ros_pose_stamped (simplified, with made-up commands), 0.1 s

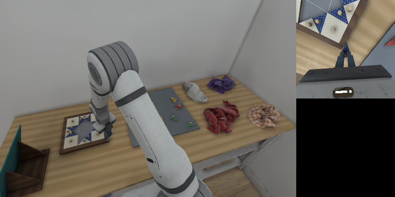R 504 212 880, 1 -1 -100, 55 -83 1, 11. Base. Camera 3 126 1577, 70 -21 -68, -29 -96 0
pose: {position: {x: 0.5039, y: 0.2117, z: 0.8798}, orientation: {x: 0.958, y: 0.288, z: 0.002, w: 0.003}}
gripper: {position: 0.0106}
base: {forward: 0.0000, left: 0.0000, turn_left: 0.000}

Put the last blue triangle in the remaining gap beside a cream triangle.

pose: {position: {x: 0.5185, y: 0.2656, z: 0.8789}, orientation: {x: 0.958, y: 0.288, z: 0.004, w: 0.001}}
gripper: {position: 0.0000}
